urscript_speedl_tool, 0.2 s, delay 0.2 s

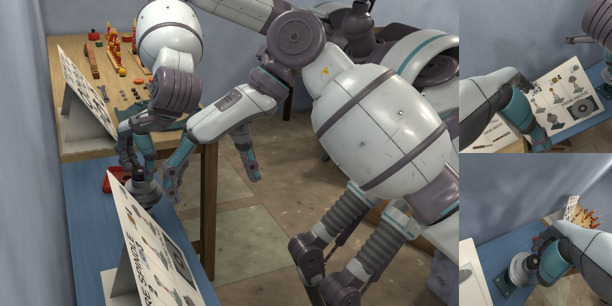R -191 509 834, 0 100 1, -72 0 70, 45, tips 21 25 153, 33 91 155, 10 91 154. L -10 370 576, 0 100 0, 92 0 39, 119, tips 22 14 152, 30 -130 154, 6 -130 154. Base. Camera 703, 2 48 88, 100 -4 0

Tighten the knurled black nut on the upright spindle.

speedl(in_tool([0.001, 0.001, 0.004, 0.01, 0.00, -2.09]), a=5) # right
rq_move(160) # right
set_thumb([0.000, 0.000, 0.000]) # right
set_index([-0.003, -0.005, 0.000]) # right
set_middle([0.000, 0.000, 0.000]) # right
speedl(in_tool([0.000, 0.000, 0.000, 0.00, 0.00, 0.00]), a=5) # left
rq_move(0) # left
set_thumb([0.000, 0.000, 0.000]) # left
set_index([0.000, 0.000, 0.000]) # left
set_middle([0.000, 0.000, 0.000]) # left
set_base([0.000, 0.000, 0.00])
